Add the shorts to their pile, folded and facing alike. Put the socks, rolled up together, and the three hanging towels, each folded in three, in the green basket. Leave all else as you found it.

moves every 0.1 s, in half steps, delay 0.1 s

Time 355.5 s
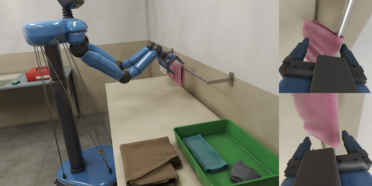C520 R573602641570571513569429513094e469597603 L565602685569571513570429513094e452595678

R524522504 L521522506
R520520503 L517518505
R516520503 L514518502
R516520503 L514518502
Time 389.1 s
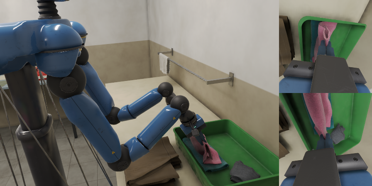C520 R562636447545589509587454517005e472623414 L553636492545589509587454518005e457621500

R484512497499500506500 L485512495
L496504499500500502500
L500500500
hold
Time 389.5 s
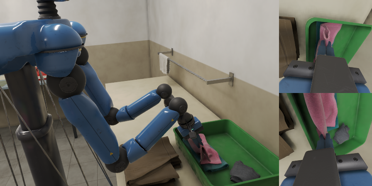C520 R560638447543590509588456517005e471624414 L551638491543590508588456517005e456621500

hold
hold
L498498500
L498496500
hold
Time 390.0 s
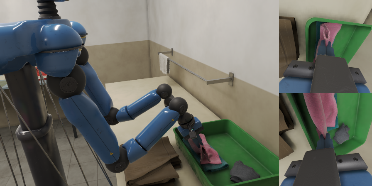C520 R560638447543590509588456517005e471624414 L551638491543590508588456517005e456622500

hold
hold
hold
hold
L500500500
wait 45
R512486500501500494500 L512486502501500494500
R526472501502500490500 L526472504502500490500
